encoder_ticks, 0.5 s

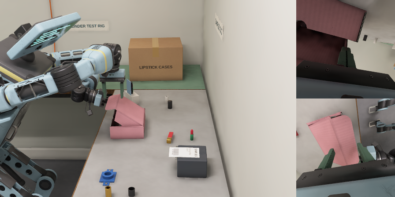R joints 142 11 -92 80 108 -94 -20, 528 -11 175, 0 1 -100, -100 1 0, 67. L joints 129 25 -114 130 11 -102 117, 542 94 95, 96 5 -27, -6 100 -4, 2. Torso joints 309. Base. Camera 794 -1712 818, -6 93 -36, 100 5 -2
3668,2179,997,2964,3282,977,1821,67,3513,2333,751,3529,2173,892,3375,2,309,0,0,2048

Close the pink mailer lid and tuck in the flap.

3663,2181,996,2960,3277,979,1809,67,3512,2334,751,3530,2169,892,3377,0,309,0,0,2048
